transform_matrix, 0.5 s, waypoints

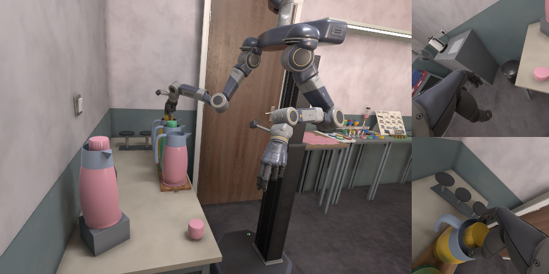R 497 -474 315, 0 0 -100, 9 -100 0, 69, tips 15 3 125, 24 87 125, 6 88 125, -10 41 60, -22 40 54. L 270 417 290, -1 0 -100, -67 -74 0, 67, tips 15 -6 124, 24 -87 125, 7 -87 125, -10 -41 65, -22 -39 59. Base. Camera 668 1004 635, -28 -92 -29, -96 27 8
right matrix: 0.996 0.094 0.003 0.497 0.094 -0.996 0.001 -0.474 0.003 -0.001 -1.000 0.315; gripper: 0.069; thumb: 0.015 0.003 0.125; index: 0.024 0.087 0.125; middle: 0.006 0.088 0.125; ring: -0.010 0.041 0.060; little: -0.022 0.040 0.054
left matrix: 0.741 -0.671 -0.006 0.270 -0.671 -0.741 -0.001 0.417 -0.004 0.005 -1.000 0.290; gripper: 0.067; thumb: 0.015 -0.006 0.124; index: 0.024 -0.087 0.125; middle: 0.007 -0.087 0.125; ring: -0.010 -0.041 0.065; little: -0.022 -0.039 0.059
base: 0.000 0.000 0.000

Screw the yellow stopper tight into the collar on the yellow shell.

right matrix: 0.994 0.112 0.002 0.497 0.112 -0.994 0.000 -0.474 0.002 0.000 -1.000 0.317; gripper: 0.068; thumb: 0.015 0.005 0.125; index: 0.024 0.088 0.125; middle: 0.006 0.089 0.125; ring: -0.010 0.041 0.066; little: -0.022 0.040 0.059
left matrix: 0.741 -0.671 -0.007 0.270 -0.671 -0.741 -0.001 0.417 -0.004 0.005 -1.000 0.290; index: 0.024 -0.088 0.125; little: -0.021 -0.039 0.059
